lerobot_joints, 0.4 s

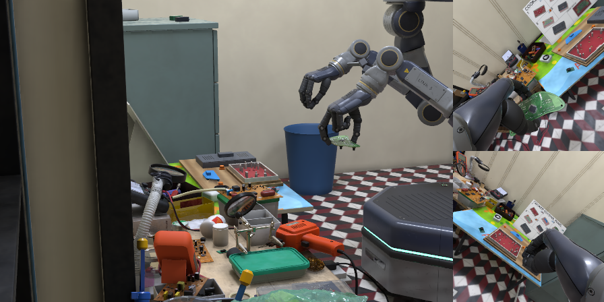R joints 7 -17 23 139 37 -74 -29, 369 -249 533, 34 5 -94, 93 13 34, 0, tips 14 43 124, 22 53 125, 4 51 125, -12 50 122, -27 53 109. L joints 61 32 -81 124 17 -89 28, 429 151 507, 4 0 -100, -99 14 -4, 52, tips 15 -13 124, 23 -79 125, 6 -80 125, -10 -41 62, -22 -40 56. Torso joints 169. Base. Camera 1126 1853 903, -22 -95 -23, -97 23 -2
{"right_j1.pos": 7.0, "right_j2.pos": -16.9, "right_j3.pos": 23.5, "right_j4.pos": 139.4, "right_j5.pos": 36.8, "right_j6.pos": -73.6, "right_j7.pos": -28.6, "right_grip.pos": 0, "right_thumb_x.pos": 14.4, "right_thumb_y.pos": 42.9, "right_thumb_z.pos": 124.0, "right_index_x.pos": 21.5, "right_index_y.pos": 52.6, "right_index_z.pos": 125.1, "right_middle_x.pos": 4.0, "right_middle_y.pos": 50.9, "right_middle_z.pos": 125.4, "right_ring_x.pos": -12.5, "right_ring_y.pos": 50.4, "right_ring_z.pos": 122.0, "right_little_x.pos": -27.1, "right_little_y.pos": 52.7, "right_little_z.pos": 109.4, "left_j1.pos": 60.5, "left_j2.pos": 31.8, "left_j3.pos": -80.8, "left_j4.pos": 124.3, "left_j5.pos": 17.5, "left_j6.pos": -89.5, "left_j7.pos": 28.2, "left_grip.pos": 54, "left_thumb_x.pos": 15.0, "left_thumb_y.pos": -12.8, "left_thumb_z.pos": 124.1, "left_index_x.pos": 23.4, "left_index_y.pos": -78.9, "left_index_z.pos": 125.1, "left_middle_x.pos": 6.4, "left_middle_y.pos": -80.0, "left_middle_z.pos": 124.9, "left_ring_x.pos": -9.5, "left_ring_y.pos": -40.6, "left_ring_z.pos": 62.1, "left_little_x.pos": -21.6, "left_little_y.pos": -40.2, "left_little_z.pos": 55.6, "t1.pos": 169.0, "forward.pos": 0.0, "left.pos": 0.0, "turn_left.pos": 0.0}

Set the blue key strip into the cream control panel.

{"right_j1.pos": 6.9, "right_j2.pos": -17.0, "right_j3.pos": 23.3, "right_j4.pos": 139.5, "right_j5.pos": 36.5, "right_j6.pos": -73.5, "right_j7.pos": -28.4, "right_grip.pos": 0, "right_thumb_x.pos": 15.1, "right_thumb_y.pos": 46.1, "right_thumb_z.pos": 122.6, "right_index_x.pos": 21.0, "right_index_y.pos": 50.0, "right_index_z.pos": 124.3, "right_middle_x.pos": 4.1, "right_middle_y.pos": 50.0, "right_middle_z.pos": 125.0, "right_ring_x.pos": -12.5, "right_ring_y.pos": 50.5, "right_ring_z.pos": 122.0, "right_little_x.pos": -27.0, "right_little_y.pos": 52.8, "right_little_z.pos": 109.4, "left_j1.pos": 60.8, "left_j2.pos": 31.8, "left_j3.pos": -80.9, "left_j4.pos": 124.4, "left_j5.pos": 17.6, "left_j6.pos": -89.4, "left_j7.pos": 28.0, "left_grip.pos": 38, "left_thumb_x.pos": 15.3, "left_thumb_y.pos": -16.9, "left_thumb_z.pos": 123.8, "left_index_x.pos": 23.1, "left_index_y.pos": -76.6, "left_index_z.pos": 124.9, "left_middle_x.pos": 6.4, "left_middle_y.pos": -78.7, "left_middle_z.pos": 124.6, "left_ring_x.pos": -9.6, "left_ring_y.pos": -40.4, "left_ring_z.pos": 62.1, "left_little_x.pos": -21.5, "left_little_y.pos": -40.3, "left_little_z.pos": 55.5, "t1.pos": 169.0, "forward.pos": -0.7, "left.pos": -37.6, "turn_left.pos": 0.1}
